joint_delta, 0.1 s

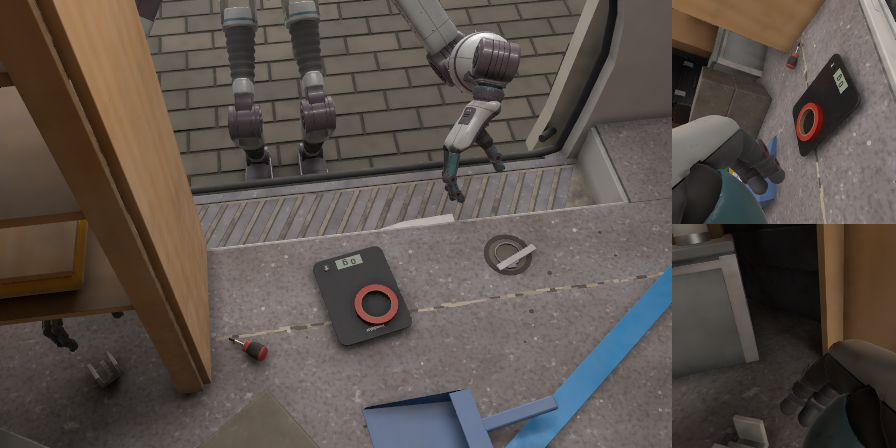R joints 53 30 0 98 13 -65 74, 865 -444 661, 51 35 -79, 56 -83 0, 87, tips 22 4 154, 30 111 155, 6 112 154. L joints 47 32 15 124 51 -87 -59, 683 397 781, 50 28 -82, -50 87 0, 109, tips 21 7 153, 30 -123 155, 6 -123 154. Torso joints 260. Camera 1550 -24 1965, -55 7 -83, 13 99 0

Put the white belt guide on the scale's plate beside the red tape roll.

R500499500500498500501499t500500500i500500500m500500500 L500500500500500500500501t500500500i500500500m500499500
